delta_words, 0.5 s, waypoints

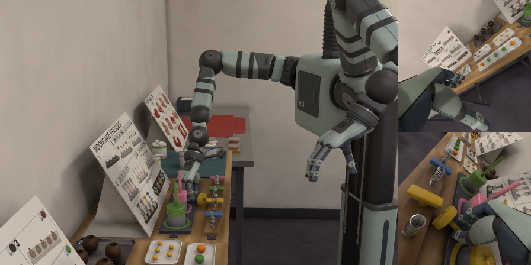R -31 611 1440, 8 100 -5, -49 0 -87, 7, tips 12 27 105, 21 46 106, 5 46 106, -8 34 56. L 271 351 954, 0 100 0, 97 0 25, 81, tips 13 10 103, 18 -89 104, 3 -89 105, -11 -90 102. Base. Camera 625, 0 26 96, 100 2 0

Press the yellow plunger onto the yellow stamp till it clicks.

R left 1 up 8 near 1 tipaway 0 close 7t502517494i498493497m500494497r500500496 L right 0 tipaway 0
